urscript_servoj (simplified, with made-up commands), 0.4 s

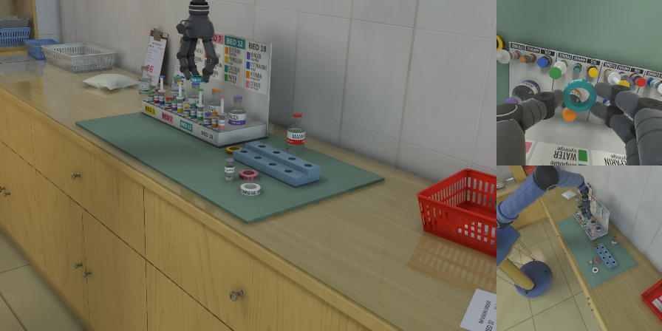R joints -11 124 -13 107 -55 24 58, 559 -727 192, 0 0 -100, 56 83 0, 38, tips 0 -32 177, 15 30 178, -15 27 178. Torso joints 662. Base. Camera -1157 -1157 544, 93 14 -34, 17 -99 4
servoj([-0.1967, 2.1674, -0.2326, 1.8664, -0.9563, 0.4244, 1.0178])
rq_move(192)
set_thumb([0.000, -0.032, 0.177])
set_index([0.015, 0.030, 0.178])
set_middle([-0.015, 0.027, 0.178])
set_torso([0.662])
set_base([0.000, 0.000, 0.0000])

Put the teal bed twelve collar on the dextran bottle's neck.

servoj([-0.3317, 2.1614, -0.1763, 1.7195, -0.9238, 0.4551, 0.9621])
rq_move(216)
set_thumb([0.000, -0.026, 0.176])
set_index([0.015, 0.025, 0.177])
set_middle([-0.015, 0.023, 0.177])
set_base([0.000, 0.000, -0.0002])
